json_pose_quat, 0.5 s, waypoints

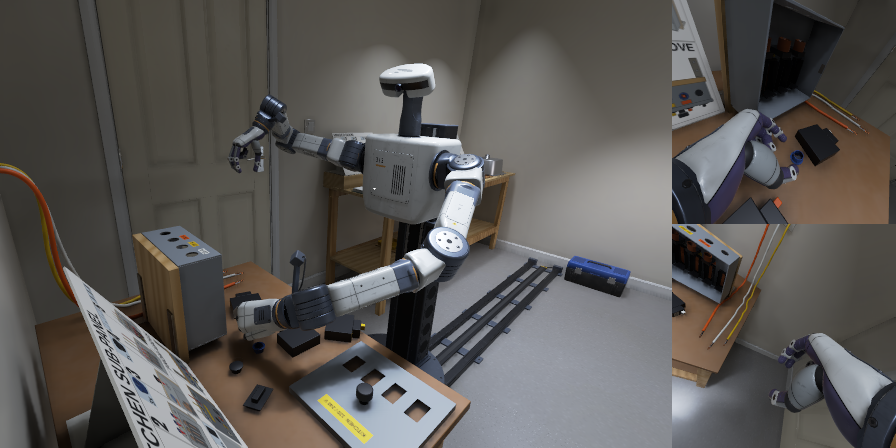R 450 -359 300, 0 0 -100, 98 -18 0, 42, tips 15 18 125, 23 76 126, 6 76 126, -10 40 66, -22 39 59. L 680 63 39, -39 -67 -63, -87 50 0, 25, tips 15 -19 124, 16 -75 125, 6 -44 74, -10 -40 66, -21 -39 60. Base. Camera 1026 665 497, -67 -68 -32, -72 69 4
{"right": {"position": [0.450, -0.359, 0.300], "rotation": [0.001, 0.767, 0.642, 0.001], "gripper": 0.042, "thumb": [0.015, 0.018, 0.125], "index": [0.023, 0.076, 0.126], "middle": [0.006, 0.076, 0.126], "ring": [-0.010, 0.040, 0.066], "little": [-0.022, 0.039, 0.059]}, "left": {"position": [0.680, 0.063, 0.039], "rotation": [0.373, 0.453, -0.781, 0.215], "gripper": 0.025, "thumb": [0.015, -0.019, 0.124], "index": [0.016, -0.075, 0.125], "middle": [0.006, -0.044, 0.074], "ring": [-0.010, -0.040, 0.066], "little": [-0.021, -0.039, 0.060]}, "base": [0.000, 0.000, 0.000]}

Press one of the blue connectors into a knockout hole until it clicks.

{"right": {"position": [0.451, -0.359, 0.300], "rotation": [0.001, 0.768, 0.640, 0.001], "gripper": 0.043, "little": [-0.021, 0.039, 0.059]}, "left": {"position": [0.673, 0.050, 0.028], "rotation": [0.372, 0.453, -0.781, 0.215], "middle": [0.006, -0.044, 0.073], "little": [-0.020, -0.039, 0.060]}}
